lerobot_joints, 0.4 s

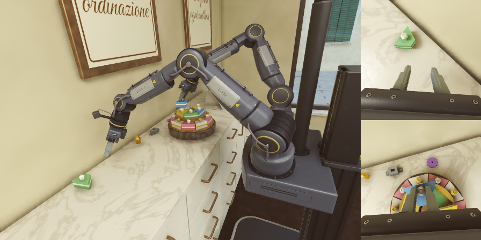R joints -2 28 23 98 -65 49 67, 573 -142 204, 56 -9 -83, -19 -98 -2, 18. L joints -11 49 -32 67 -17 40 42, 673 363 114, 37 32 -87, 65 -76 0, 42. Torso joints 571. Base. Camera 43 817 516, 46 -80 -38, -88 -47 -8
{"right_j1.pos": -1.6, "right_j2.pos": 27.7, "right_j3.pos": 23.1, "right_j4.pos": 97.8, "right_j5.pos": -65.1, "right_j6.pos": 48.7, "right_j7.pos": 67.4, "right_grip.pos": 16, "left_j1.pos": -10.6, "left_j2.pos": 49.4, "left_j3.pos": -31.5, "left_j4.pos": 67.2, "left_j5.pos": -17.4, "left_j6.pos": 39.8, "left_j7.pos": 41.7, "left_grip.pos": 38, "t1.pos": 571.3, "forward.pos": 0.0, "left.pos": 0.0, "turn_left.pos": 0.0}

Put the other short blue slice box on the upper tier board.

{"right_j1.pos": -1.5, "right_j2.pos": 27.7, "right_j3.pos": 23.2, "right_j4.pos": 97.8, "right_j5.pos": -65.0, "right_j6.pos": 48.7, "right_j7.pos": 67.2, "right_grip.pos": 12, "left_j1.pos": 3.6, "left_j2.pos": 60.6, "left_j3.pos": -29.5, "left_j4.pos": 40.7, "left_j5.pos": -12.1, "left_j6.pos": 52.5, "left_j7.pos": 39.9, "left_grip.pos": 38, "t1.pos": 571.3, "forward.pos": 0.1, "left.pos": 0.1, "turn_left.pos": 0.0}
